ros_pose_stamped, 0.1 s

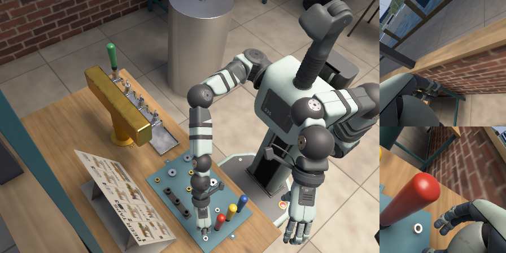R 533 114 76, -1 -1 -100, 47 88 -1, 30, tips 13 18 104, 20 61 105, 5 60 105, -8 34 55. L 498 303 542, 1 0 -100, -66 -75 0, 81, tips 13 10 103, 18 -89 104, 3 -89 105, -11 -90 102. Base. Camera 862 337 1237, -39 -43 -81, -80 60 7
right_pose: {position: {x: 0.5331, y: 0.1135, z: 0.0759}, orientation: {x: -0.244, y: -0.970, z: 0.004, w: 0.002}}
right_gripper: {position: 0.0295}
right_thumb: {thumb_x: 0.0128, thumb_y: 0.0184, thumb_z: 0.1044}
right_index: {index_x: 0.0197, index_y: 0.0607, index_z: 0.1054}
right_middle: {middle_x: 0.0053, middle_y: 0.0603, middle_z: 0.1052}
right_ring: {ring_x: -0.0081, ring_y: 0.0338, ring_z: 0.0550}
left_pose: {position: {x: 0.4984, y: 0.3031, z: 0.5419}, orientation: {x: -0.936, y: 0.353, z: -0.004, w: 0.001}}
left_gripper: {position: 0.0806}
left_thumb: {thumb_x: 0.0126, thumb_y: 0.0103, thumb_z: 0.1033}
left_index: {index_x: 0.0177, index_y: -0.0890, index_z: 0.1043}
left_middle: {middle_x: 0.0034, middle_y: -0.0895, middle_z: 0.1053}
left_ring: {ring_x: -0.0106, ring_y: -0.0901, ring_z: 0.1021}
base: {forward: 0.0000, left: 0.0000, turn_left: 0.000}

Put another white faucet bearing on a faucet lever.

right_pose: {position: {x: 0.5397, y: 0.1432, z: 0.0469}, orientation: {x: -0.206, y: -0.979, z: 0.000, w: 0.003}}
right_gripper: {position: 0.0297}
right_thumb: {thumb_x: 0.0129, thumb_y: 0.0184, thumb_z: 0.1043}
right_index: {index_x: 0.0201, index_y: 0.0611, index_z: 0.1054}
right_middle: {middle_x: 0.0053, middle_y: 0.0604, middle_z: 0.1051}
right_ring: {ring_x: -0.0081, ring_y: 0.0338, ring_z: 0.0551}
left_pose: {position: {x: 0.4982, y: 0.3039, z: 0.5418}, orientation: {x: -0.935, y: 0.353, z: -0.004, w: 0.001}}
base: {forward: 0.0001, left: -0.0001, turn_left: 0.000}
